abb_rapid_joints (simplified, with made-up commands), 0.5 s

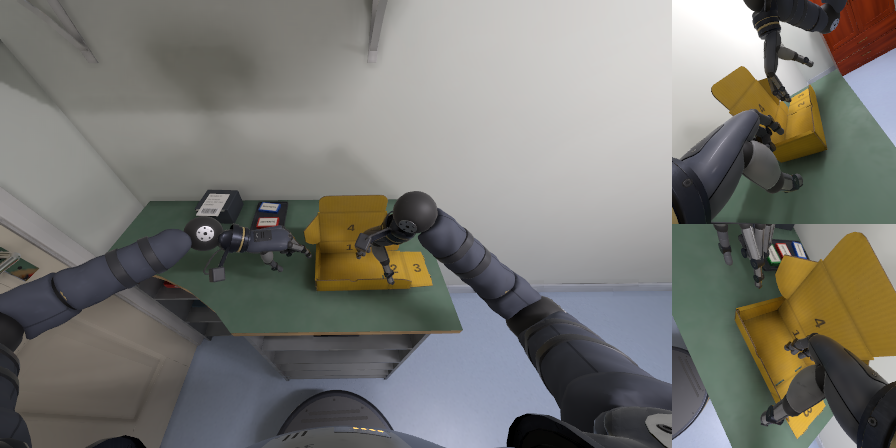R joints 39 31 -42 122 47 -104 29, 434 -112 974, -25 -13 -96, 83 48 -28, 96, tips 15 -12 123, 21 106 124, 4 108 125, -13 107 122, -28 104 102. L joints 54 56 -71 108 107 -38 -46, 467 97 956, 5 -34 -94, -24 91 -35, 48, tips 15 -4 124, 15 -90 126, 6 -43 74, -10 -40 66, -21 -39 59. Torso joints 750. Base. Head -2 47. Camera 130 -2 1462, 68 -3 -73, -4 -100 0
T_ROB_R: MoveAbsJ [39.3,30.6,-41.5,121.7,47.1,-103.9,28.8], v10, fine, tool0;
T_ROB_R: g_MoveTo 96.0;
T_ROB_R: Set_thumb [15.0,-12.1,122.7];
T_ROB_R: Set_index [21.0,105.8,124.2];
T_ROB_R: Set_middle [4.1,107.6,124.9];
T_ROB_R: Set_ring [-12.6,106.9,121.5];
T_ROB_R: Set_little [-28.3,104.2,102.3];
T_ROB_L: MoveAbsJ [53.6,55.8,-71.0,108.5,106.5,-37.7,-45.8], v10, fine, tool0;
T_ROB_L: g_MoveTo 47.8;
T_ROB_L: Set_thumb [15.3,-4.1,124.1];
T_ROB_L: Set_index [15.2,-90.4,125.5];
T_ROB_L: Set_middle [5.7,-43.5,74.4];
T_ROB_L: Set_ring [-10.0,-40.1,66.2];
T_ROB_L: Set_little [-21.0,-39.4,59.4];
Set_torso [750.5];
Set_base [0.0,0.0,0.0];
Set_head [-2.3,47.1];

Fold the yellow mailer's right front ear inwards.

T_ROB_R: MoveAbsJ [13.4,59.0,-18.4,129.6,70.6,-70.4,-6.1], v300, fine, tool0;
T_ROB_R: Set_thumb [15.1,-12.1,122.7];
T_ROB_R: Set_index [21.0,106.0,124.2];
T_ROB_R: Set_middle [4.0,107.2,125.0];
T_ROB_R: Set_little [-28.2,104.4,102.4];
T_ROB_L: MoveAbsJ [65.1,44.5,-78.5,120.8,59.0,-57.5,21.9], v150, fine, tool0;
T_ROB_L: g_MoveTo 48.4;
T_ROB_L: Set_thumb [15.2,-3.6,124.1];
T_ROB_L: Set_index [15.2,-90.7,125.5];
T_ROB_L: Set_middle [5.7,-43.5,74.5];
T_ROB_L: Set_ring [-10.1,-40.0,66.0];
T_ROB_L: Set_little [-21.4,-39.4,58.7];
